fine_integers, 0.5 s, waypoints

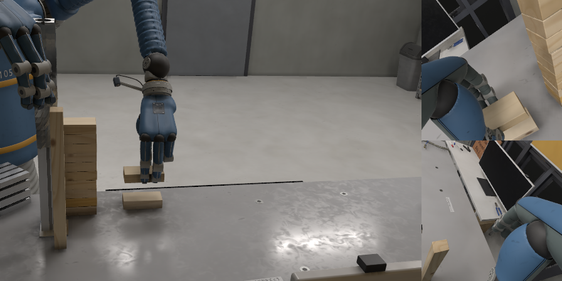R 711 -442 1206, 0 0 -100, 100 0 0, 154, tips 26 -17 196, 37 167 198, 7 168 200, -22 168 194. L 760 -16 867, -1 0 -100, -68 73 1, 51, tips 26 -37 197, 41 -114 200, 11 -114 199, -19 -69 91. Camera 1599 -1174 1555, -45 81 -38, 86 51 8
71075,-44180,120574,-22202,-22200,-12,15360,2631,-1734,19636,3711,16705,19850,696,16786,19959,-2207,16844,19371,75983,-1642,86655,11528,-29094,-26,5094,2613,-3720,19730,4145,-11402,19969,1060,-11405,19935,-1881,-6856,9051

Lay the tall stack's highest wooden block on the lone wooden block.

71031,-44217,120581,-22204,-22196,-1,15360,2630,-1731,19637,3712,16702,19851,695,16783,19960,-2208,16840,19372,75811,-1800,82592,11581,-29139,66,3629,2766,-6126,19140,4074,-10065,19638,1099,-10161,19506,-1879,-6865,9053
